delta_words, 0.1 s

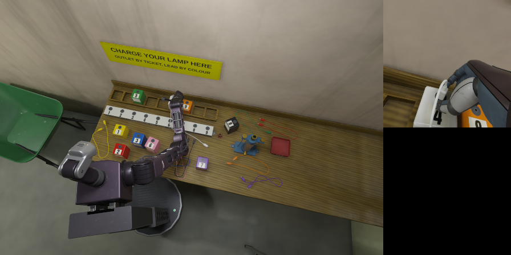R -133 1259 723, -33 91 24, 45 -7 89, 16, tips 13 19 105, 13 60 105, 6 36 62, -8 34 53, -18 33 47. Base. Camera 1387, -1 93 37, 100 1 0

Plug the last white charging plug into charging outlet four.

R right 15 up 31 near 18 tipnear 1 tipright 4 close 1t499500500i500500500m500500500r500500501l500500500 B500500500
